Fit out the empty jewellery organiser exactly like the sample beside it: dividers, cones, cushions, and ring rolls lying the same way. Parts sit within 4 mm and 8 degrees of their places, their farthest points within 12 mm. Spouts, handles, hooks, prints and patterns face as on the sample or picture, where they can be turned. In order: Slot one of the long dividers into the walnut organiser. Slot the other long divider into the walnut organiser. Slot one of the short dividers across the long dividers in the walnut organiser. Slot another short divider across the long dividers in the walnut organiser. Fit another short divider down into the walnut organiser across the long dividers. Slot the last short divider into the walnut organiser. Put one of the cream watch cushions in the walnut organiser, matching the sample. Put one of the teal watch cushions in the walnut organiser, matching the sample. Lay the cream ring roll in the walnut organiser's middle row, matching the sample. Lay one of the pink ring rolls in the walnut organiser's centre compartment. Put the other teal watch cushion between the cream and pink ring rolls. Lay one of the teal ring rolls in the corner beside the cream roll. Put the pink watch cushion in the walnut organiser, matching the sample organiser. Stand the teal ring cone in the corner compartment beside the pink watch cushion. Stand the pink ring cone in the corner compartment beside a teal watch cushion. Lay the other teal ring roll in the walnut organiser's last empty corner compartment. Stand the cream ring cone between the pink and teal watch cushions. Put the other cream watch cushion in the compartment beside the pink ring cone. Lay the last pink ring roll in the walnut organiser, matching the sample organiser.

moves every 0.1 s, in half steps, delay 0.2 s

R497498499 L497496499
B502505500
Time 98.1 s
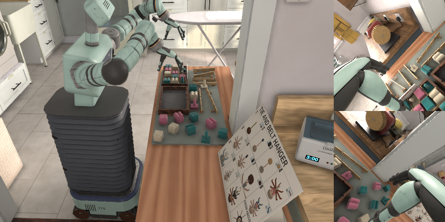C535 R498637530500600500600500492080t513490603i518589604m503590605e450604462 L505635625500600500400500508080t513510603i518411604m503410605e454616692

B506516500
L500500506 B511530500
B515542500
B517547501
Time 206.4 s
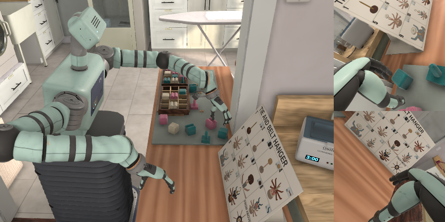C535 R485675395500600500600500492080t513490603i518589604m503590605e393609378 L555690501499600500420499560048t512491604i518430605m504430605e491646574

L501510497499480496500
hold
hold
hold
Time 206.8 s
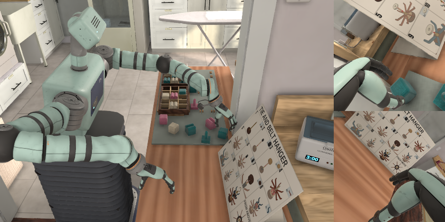C535 R485675395500600500600500492080t513490603i518589604m503590605e393609378 L558693496500600499409500542048t512491604i518430605m504430605e492646565

hold
L499498503
L498498505
hold
L497498503
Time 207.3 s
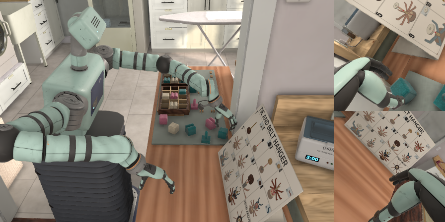C535 R485675395500600500600500492080t513490603i518589604m503590605e393609378 L559694496500600499409501542048t512491604i518430605m504430605e492646565

hold
hold
L499508503501500502500
L497522503503500501500t500497500i500503500m500502500
L497524503t500495500i500509500m500508500
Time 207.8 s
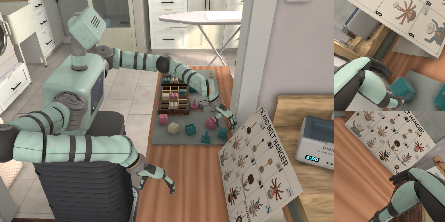C535 R485675395500600500600500492080t513490603i518589604m503590605e393609378 L558694496500600499409501542048t512491604i518430605m504430605e492646566

L499518503t500495500i500510500m500510500
L499510503t500495500i500505500m500505500
L497502503500498500500t500496500i500504500m500504500
Lt500496500
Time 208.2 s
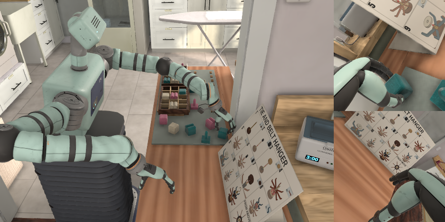C535 R485675395500600500600500492080t513490603i518589604m503590605e393609378 L559699496500600500409499542038t513488604i518437605m504436605e491649565

L497496503t500496500
L499486503t500496500
L497470503i500502500
L494448506t501494499i500504499m500502499
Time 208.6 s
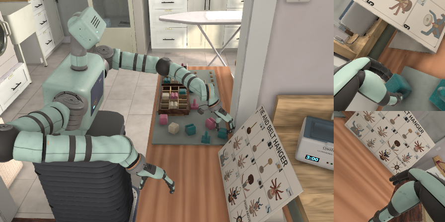C535 R485675395500600500600500492080t513490603i518589604m503590605e393609378 L559700497500600501409499541033t512485604i518439605m504439605e491649565

L488432513498496501500e507462519
L467438537497492503500m500503500
L446456564498490505500i500503500m500502500
L435474580498490505500
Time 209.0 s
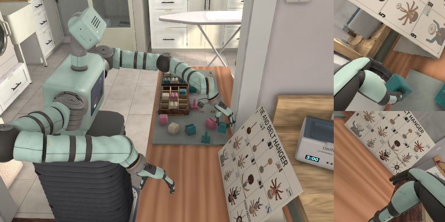C535 R485675395500600500600500492080t513490603i518589604m503590605e393609378 L558690498499600500408499540029t513483604i518441605m504440605e492644568

L432488584498488505500t500496500i500503500m500502500
L431492582498488507500
L433494581498490507500t500495500
L433492581498490507500i500504499m500503499
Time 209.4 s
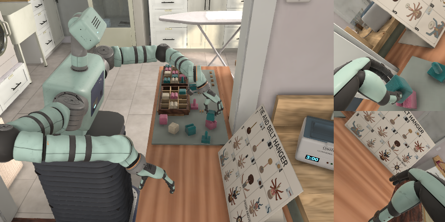C535 R485675395500600500600500492080t513490603i518589604m503590605e393609378 L547684511497600498406498533028t513482604i518441605m504441605e489639588

L431492582498488507500
L431494582498488505500t500497500i500503500m500502500
L431492582498488505500
L431492582498490507500
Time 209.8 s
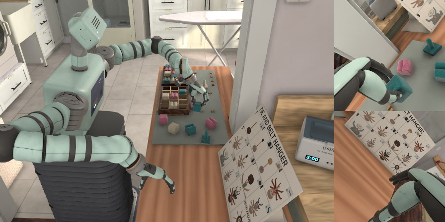C535 R485675395500600500600500492080t513490603i518589604m503590605e393610378 L532683529494600496403495525027t513482605i518442605m504442605e479636607

L431494582498490507500
L433496579498488507500m500502499
L436500576496488508500t500497499
L449514560498490505500
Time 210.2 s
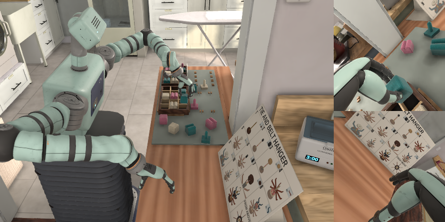C535 R485675395500600500600500492080t513490603i518589604m503590605e393610378 L517682546491599493402493517028t513483605i518442606m504442606e464630623

L464528542498490505500m500502500
L481528524498492505500
L494520508
L498510501501498502500
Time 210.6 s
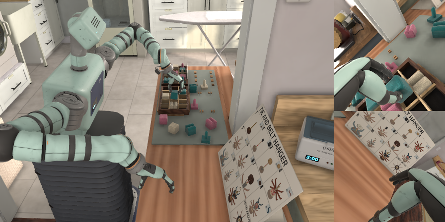C535 R485675395500600500600500492080t513490603i518589604m503590605e393610378 L504685562488599489401489508028t513483605i518442606m504442605e449625632

hold
L498498501
hold
hold
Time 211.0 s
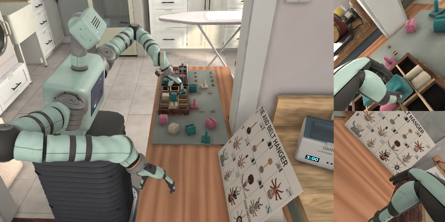C535 R485675395500600500600500492080t513490603i518589604m503590605e393610378 L504688563487598489401487505028t513483605i518443606m504443606e449626632

hold
hold
L500496500
hold
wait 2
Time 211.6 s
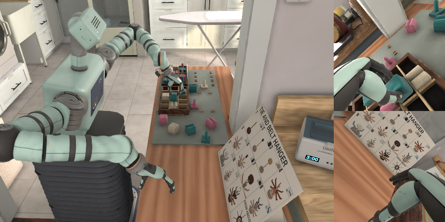C535 R485675395500600500600500492080t513490603i518589604m503590605e393610378 L504688563487598489401487505028t513483605i518443606m504443606e449626632

L499504503499502498500
L501510504501502496500
L501510504
L501512504499500498500
L499514503502500495500
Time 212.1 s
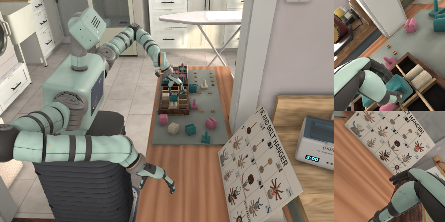C535 R485675395500600500600500492080t513490603i518589604m503590605e393610378 L504690563488599489401489506028t513483605i518443606m504443606e449627632

L495514498507500491500
L492516494511500488500
L492516494512500487500
L494514494511500488500
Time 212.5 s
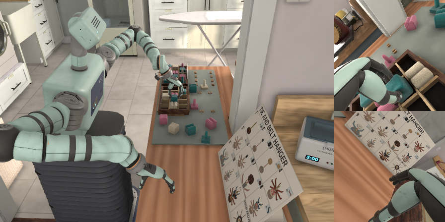C535 R485675395500600500600500492080t513490603i518589604m503590605e393610378 L504693563492599492400492506028t513483605i518443606m504443606e450629632

L494510496509500490500t500497500
L495504498t500499500i500499500m500498500
L498500501501500497500t500504500i500493500m500492500
Lt500507500i500489500m500489500
